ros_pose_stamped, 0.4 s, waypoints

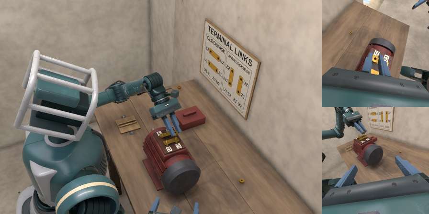R 297 -291 229, 57 75 -34, 81 -58 7, 110. L 429 -6 233, 14 -69 -71, -98 -21 1, 18. Base. Camera 37 -758 1074, 31 70 -65, 92 -40 0
right_pose: {position: {x: 0.2971, y: -0.2905, z: 0.2292}, orientation: {x: -0.718, y: -0.394, z: -0.524, w: 0.236}}
right_gripper: {position: 0.1100}
left_pose: {position: {x: 0.4292, y: -0.0064, z: 0.2326}, orientation: {x: 0.720, y: -0.578, z: 0.296, w: 0.243}}
left_gripper: {position: 0.0178}
base: {forward: 0.0000, left: 0.0000, turn_left: 0.000}

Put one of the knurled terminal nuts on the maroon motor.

left_pose: {position: {x: 0.4294, y: -0.0128, z: 0.2251}, orientation: {x: 0.720, y: -0.579, z: 0.296, w: 0.243}}
left_gripper: {position: 0.0000}
